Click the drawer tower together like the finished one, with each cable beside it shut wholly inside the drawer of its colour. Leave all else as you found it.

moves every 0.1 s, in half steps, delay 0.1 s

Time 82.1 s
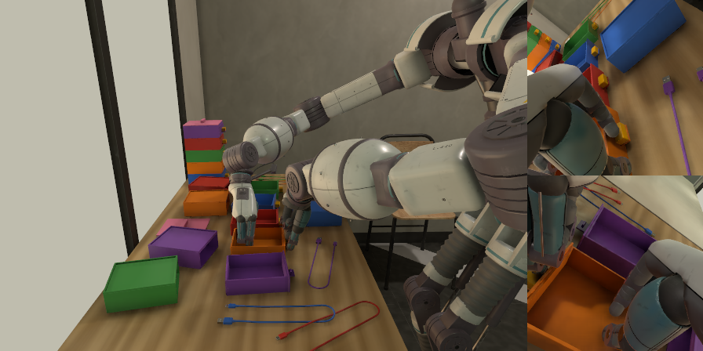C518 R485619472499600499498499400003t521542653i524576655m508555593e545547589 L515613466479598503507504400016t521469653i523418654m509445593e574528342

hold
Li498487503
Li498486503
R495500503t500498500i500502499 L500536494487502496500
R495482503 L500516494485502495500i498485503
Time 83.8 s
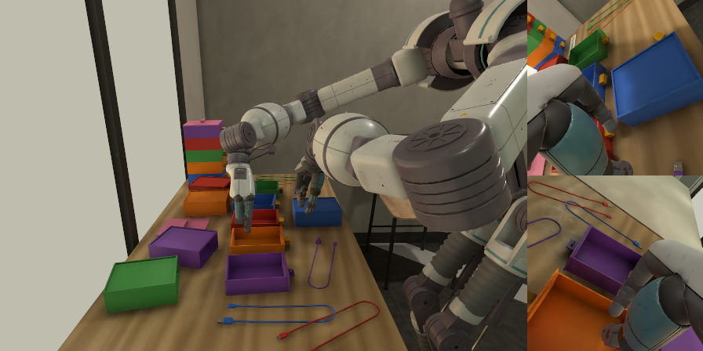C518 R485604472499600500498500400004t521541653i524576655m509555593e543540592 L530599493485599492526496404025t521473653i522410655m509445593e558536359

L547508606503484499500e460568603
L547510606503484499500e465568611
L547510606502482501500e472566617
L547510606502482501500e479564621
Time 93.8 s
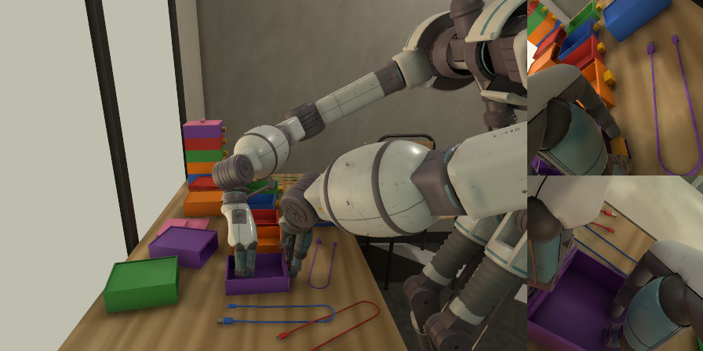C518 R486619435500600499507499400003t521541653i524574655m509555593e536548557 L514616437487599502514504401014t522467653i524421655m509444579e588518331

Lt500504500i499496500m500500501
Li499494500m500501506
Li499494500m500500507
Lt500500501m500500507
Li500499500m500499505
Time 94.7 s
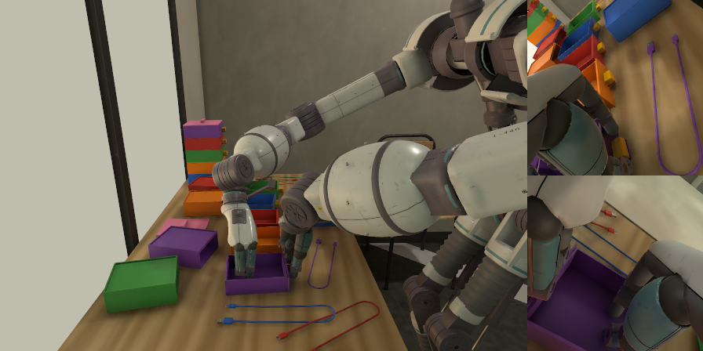C518 R486619435500600499507499400003t521541653i524574655m509555593e536548557 L514615437487599502514504401019t522469653i523414655m509444589e588518331

L508482471494498506500m500500502
L508498465493498508500m500501502
L504508468493498508500
L501510477m500501501
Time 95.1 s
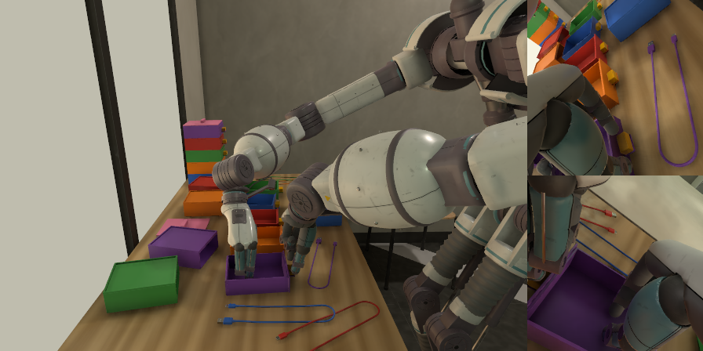C518 R486619435500600499507499400003t521541653i524575655m509555593e536548557 L515611433483599499515501401019t522469653i523414655m509445591e592515328

Lm500501501
Ri498506502 L499502497499500502500
hold
hold
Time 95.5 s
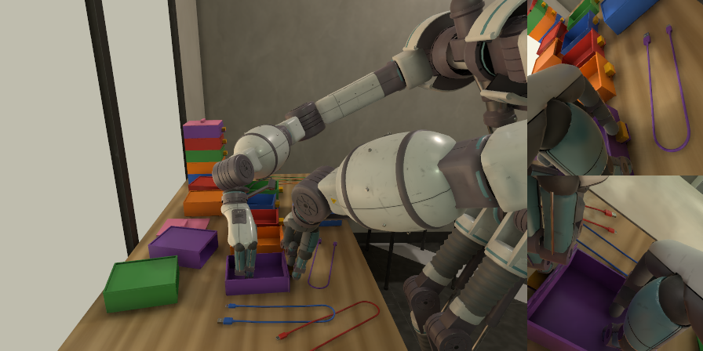C518 R486619435500600499507499400003t521541653i524575655m509555593e536548557 L515612430481598497516500401018t522469653i523414655m509446593e594514327

hold
L498504499
L498510499
L498514499
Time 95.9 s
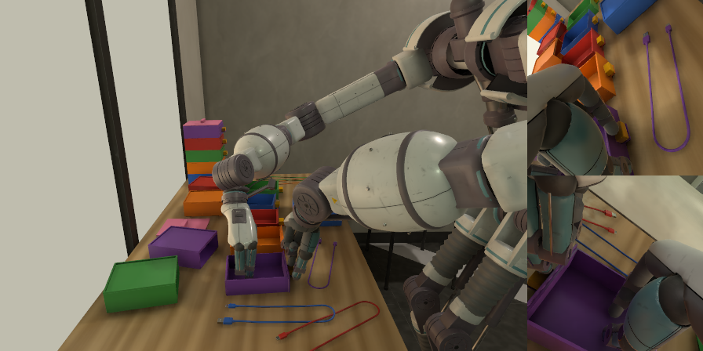C518 R486619435500600499507499400003t521541653i524574655m509555593e536548557 L515612430480598496516500401018t522469653i523414655m509446593e594514327

L498516499
Ri499506501 L499522497
L499526496i499499501
Ri499506500 L500528494
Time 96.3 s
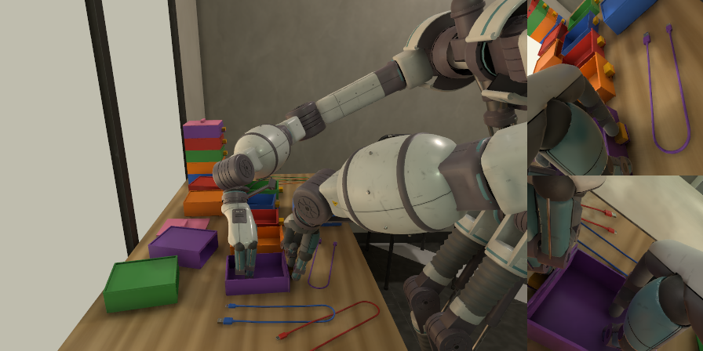C518 R486619435500600499506499400003t521541653i524575656m509555593e536548557 L515613431480598498516501401017t522469653i523417654m509446593e594515327

R500510500501500498500 Li499497502
hold
Ri499504501 Li499496501
R499508497i499503501 Li499495501
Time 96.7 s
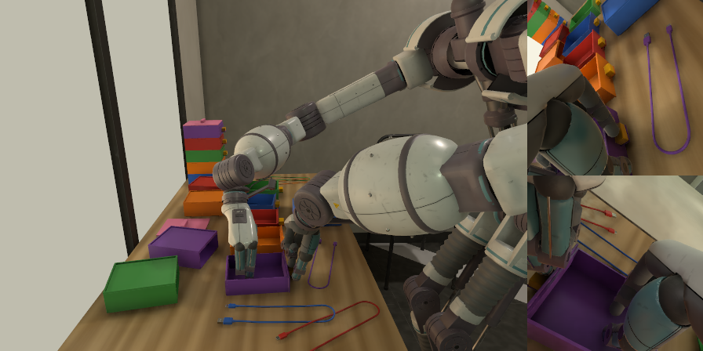C518 R486619435500600499506499400004t521542653i523577655m509555593e536549557 L515613431479598499516502401016t522469653i523417654m509446593e595515327

R499498497t500498500i499505501 L498516493493500496500
R498480499 L501496492i499494502
R496460499 L503472492492500497500t499504500i498491501
R496442499i500499500e486466510 L505448497494500498500i499491500
R500440500i500496499e487464508 L510436501t500504500i500498499
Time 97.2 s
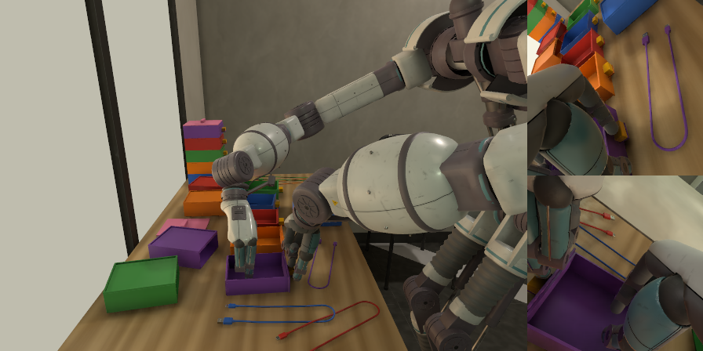C518 R486615435501600500506500400008t521540653i523581656m509555593e535547558 L516611429481598497516500401020t522469653i522411656m509446593e595514326

R502450501i501496499 L514442503t500502500i500502499
R502468501 L508460501498500499500
L504484501i500502500
Ri500499500
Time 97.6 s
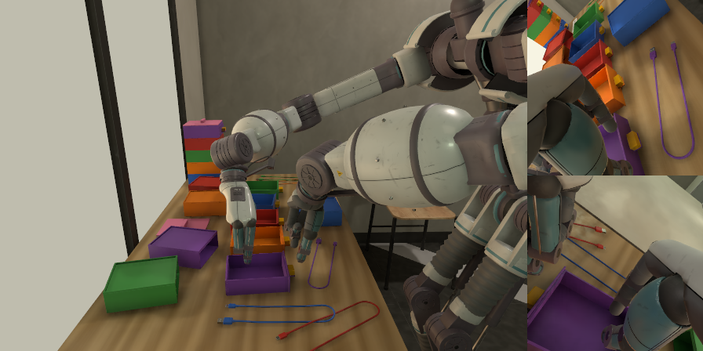C518 R486604435500600500506500400006t521540653i524577655m509555593e533541559 L518599430481598495516498401025t521473653i522409655m509446593e598510325

hold
hold
Rt500498501i499502501
Rt500487503i498516503
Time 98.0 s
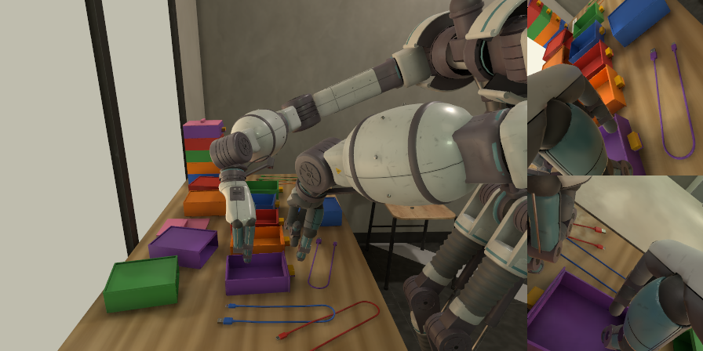C518 R486604435501600500506500400006t521540653i524577655m509555593e533541560 L518599430482598495516497401024t521473653i522410655m509446593e598510325

Rt500469503i498534502
Rt501456499i499544498
Rt501460496i500536495
hold
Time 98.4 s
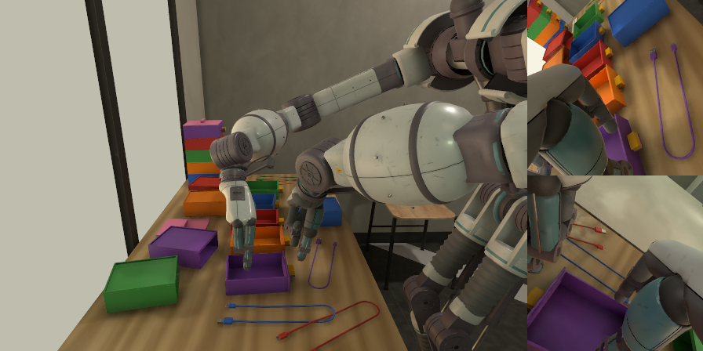C518 R486604435501600500506500400051t521511657i521610657m509555593e533541560 L518599430482598495516497401024t521473653i522410655m509446593e598510325

hold
hold
hold
Lt500501500i500498500
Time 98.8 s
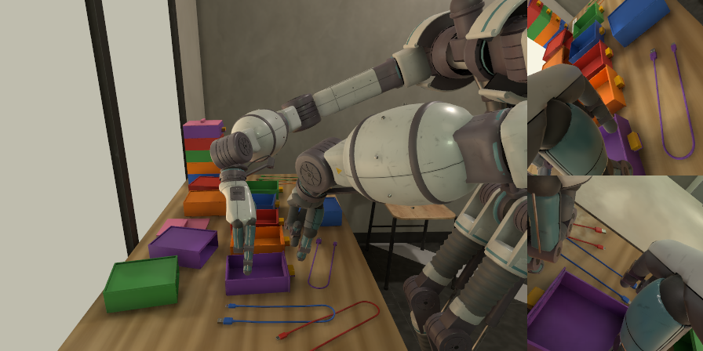C518 R486604435501600500506500400085t522486652i522629653m509555593e533541560 L518599430482598495516497401024t521473653i522410655m509446593e598510325

Lt500510502i499488502
R500500500 Lt500524502i499475501
Lt500533500i500467498
Lt500530497i500473496
Li501485497
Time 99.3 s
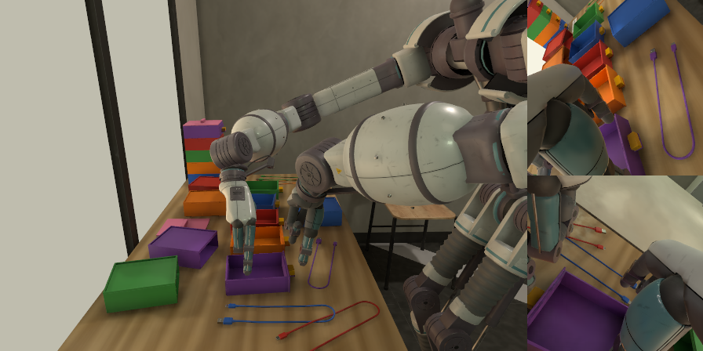C518 R486604435501600500506500400085t522486652i522630653m509555593e533541559 L518599430482598495516497401059t521496655i521385656m509446593e598510325

hold
hold
hold
L496500488498510499500t500493501i499503501
